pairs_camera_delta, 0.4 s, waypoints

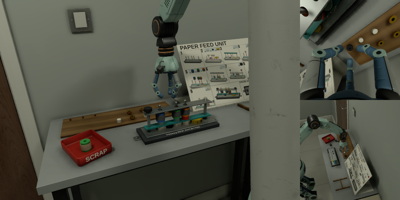R 72 -26 832, 7 94 33, -66 -20 73, 39, tips 0 -27 147, 24 14 147, -24 14 146. Base. Camera 357, -7 -94 -34

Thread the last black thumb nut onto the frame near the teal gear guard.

position x=+13 y=+35 z=+35 rotation rx=-2.2 ry=-34.2 rz=-12.2 grip=+1 index index_x=+1 index_y=+0 index_z=+0 middle middle_x=+0 middle_y=+0 middle_z=+0 | base forward=+1 left=+0 turn_left=+0.0
